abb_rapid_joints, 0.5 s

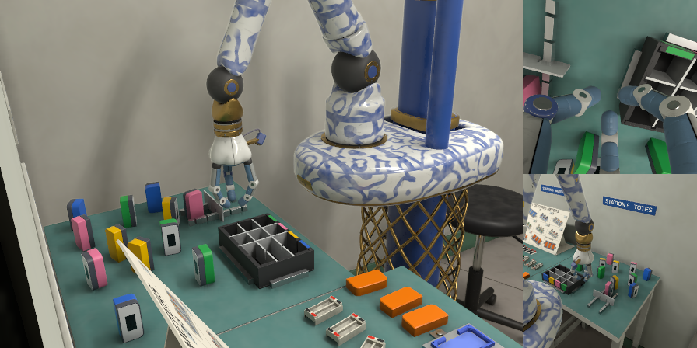R joints -7 24 -4 131 6 25 -78, 401 24 84, 1 1 -100, 23 97 2, 21, tips 0 -19 146, 16 10 147, -16 9 147. Torso joints 561. Base. Camera 791 946 553, -41 -83 -38, -89 46 -4
MoveAbsJ [-6.7,24.1,-3.7,130.9,5.6,24.7,-78.3], vmax, fine, tool0;
g_MoveTo 21.5;
Set_thumb [0.0,-18.7,146.5];
Set_index [15.9,9.6,146.6];
Set_middle [-16.5,9.1,146.7];
Set_torso [560.6];
Set_base [0.0,0.0,0.0];

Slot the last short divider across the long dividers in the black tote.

MoveAbsJ [19.1,29.1,6.1,127.4,-7.7,23.9,-125.1], vmax, fine, tool0;
g_MoveTo 21.2;
Set_thumb [0.0,-18.8,146.4];
Set_index [16.0,9.8,146.6];
Set_middle [-16.4,8.9,147.3];
Set_base [-0.1,0.2,0.0];
